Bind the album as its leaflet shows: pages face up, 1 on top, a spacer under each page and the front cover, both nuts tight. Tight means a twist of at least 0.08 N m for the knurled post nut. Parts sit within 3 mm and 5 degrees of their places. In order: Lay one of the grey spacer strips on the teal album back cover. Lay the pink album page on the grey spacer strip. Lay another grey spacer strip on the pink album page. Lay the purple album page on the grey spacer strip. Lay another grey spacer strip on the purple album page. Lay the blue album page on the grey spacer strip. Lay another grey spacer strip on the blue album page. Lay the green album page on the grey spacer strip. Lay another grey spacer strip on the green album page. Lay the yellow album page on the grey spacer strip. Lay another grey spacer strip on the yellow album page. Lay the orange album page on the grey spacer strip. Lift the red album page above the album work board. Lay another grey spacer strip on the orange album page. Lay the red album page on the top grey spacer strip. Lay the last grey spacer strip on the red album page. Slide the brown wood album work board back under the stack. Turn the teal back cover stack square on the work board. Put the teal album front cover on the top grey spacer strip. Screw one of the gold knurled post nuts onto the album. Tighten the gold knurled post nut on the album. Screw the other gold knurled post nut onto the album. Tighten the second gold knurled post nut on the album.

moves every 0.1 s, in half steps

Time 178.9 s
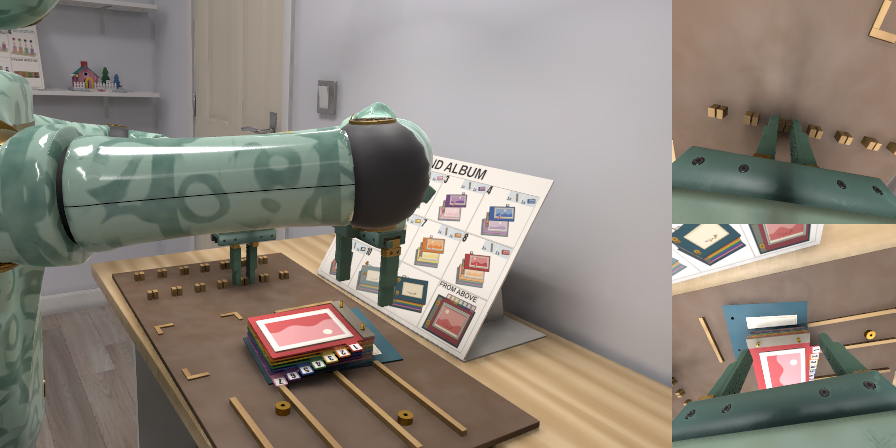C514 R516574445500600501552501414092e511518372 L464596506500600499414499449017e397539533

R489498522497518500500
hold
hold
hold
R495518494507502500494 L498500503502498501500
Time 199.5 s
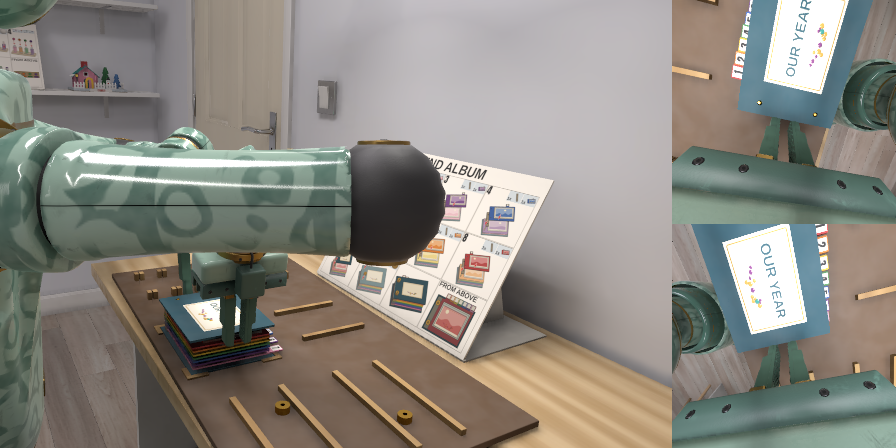C514 R474587426494599512587499550013e512521357 L451587465510598484413500450013e401545530

hold
hold
R498502503 L501504496
R498504503 L501506496
R498504503 L501504496
hold
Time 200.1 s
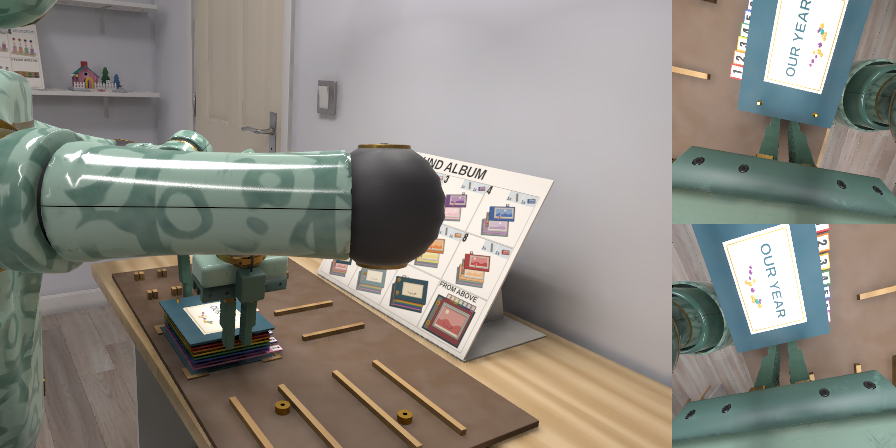C514 R474588426494599513587499550013e512522357 L451588465510598484413500450013e401546530

R502498494 L496500505
R508494486502498501500 L492494514
R511476486502496501500 L491472516
R513458490500492500500 L492448517502502501500
R525468486500480497500 L487436540506508502500
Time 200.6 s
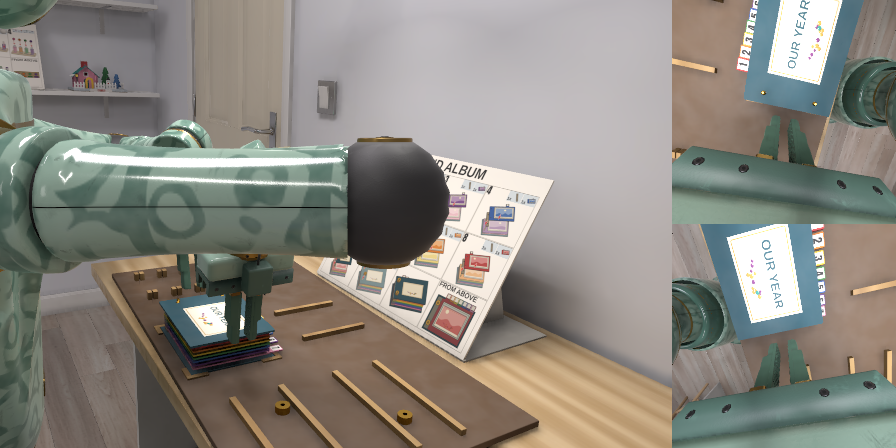C514 R476583424493599513585499552013e511519352 L450582468510598483413501451013e399542532

R537490480498468496523 L477434570509514504500
R544502478498462496500 L473434585511516506500e448444526
R547502478498462496500 L471434588511516506500
R545504476498462496500 L471434588511516506500
R545502476499462494500 L473434590512516504500
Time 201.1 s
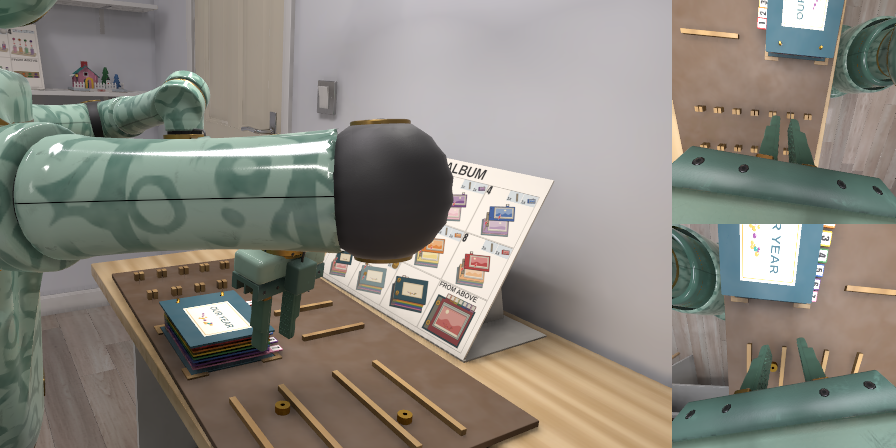C514 R488583418492599510563497578036e510516344 L443564489505599491407501464013e385527538

R545502476498462493500 L473436585514514505500
R548504476496462495500 L474440581512514507500
R547504478498464496500 L479452564509512504500
R545504476498464496500 L485466546508508503500
R545502476499462494500 L492482524
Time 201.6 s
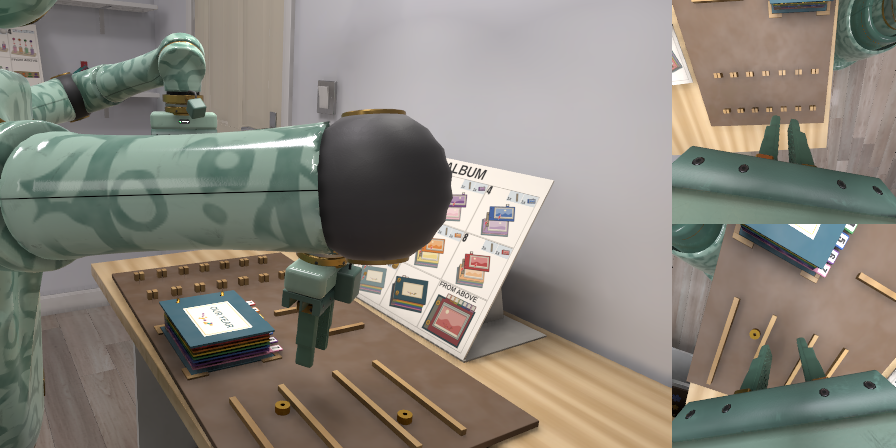C514 R500584412493600506533497594036e508515338 L438550508501600499403501475013e374515539

R547502478499462494500 L497494508
R547504478498462493500
R547504478496462495500
R547502478498462496500
R548502476498462496500
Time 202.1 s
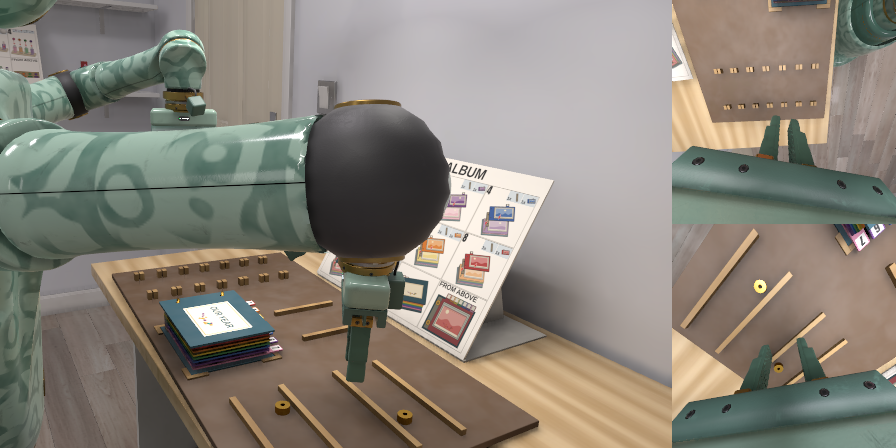C514 R513585406496600502497497600036e507514334 L437550509500600500403500475013e374515539

R545502476499462494500
R545502476498464493500
R543502480498466493500
R538502483498470496500
R523502490500482497500
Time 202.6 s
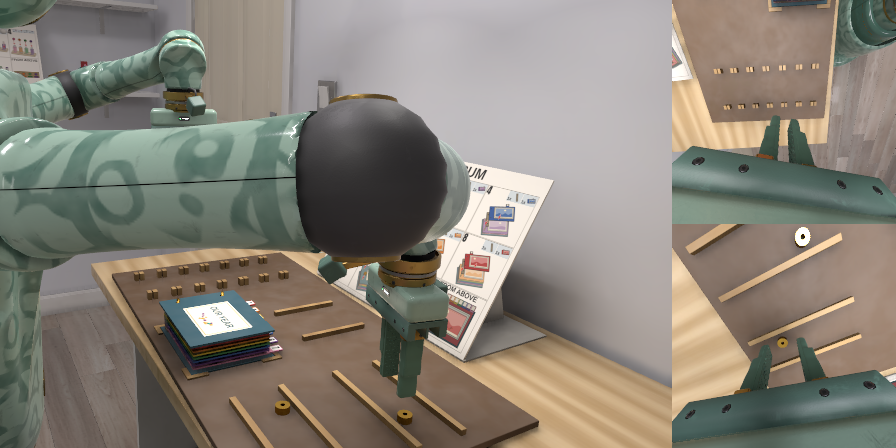C514 R525586401499600500465499594036e506513332 L437550509500600500403500475013e374515539

R508500496
hold
hold
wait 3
R499500502
hold
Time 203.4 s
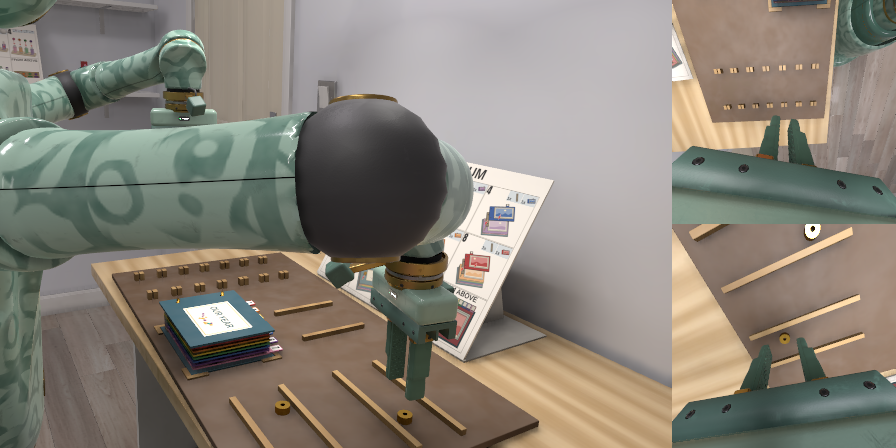C514 R526586400500600500462500593036e506513332 L437550509500600500403500475013e374515539

hold
hold
R503520500499498502490
R506540502
R506542502
R503534500498500499500
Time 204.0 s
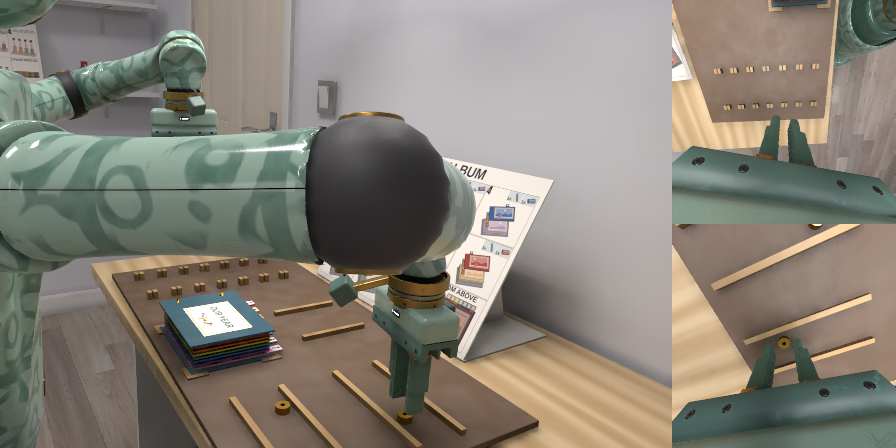C514 R527593401499600500462500592026e508516334 L437550509500600500403500475013e374515539

R500526500
R500520500
R500512500
hold
R498498499
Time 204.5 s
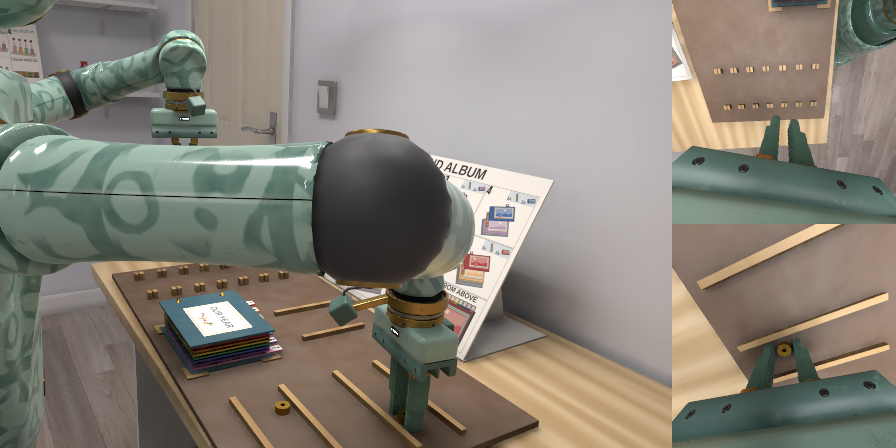C514 R528597401500600499462501592026e508518335 L437550509500600500403500475013e374515539

R498498499500500500484
hold
hold
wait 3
R499494502
R495472504500498500500
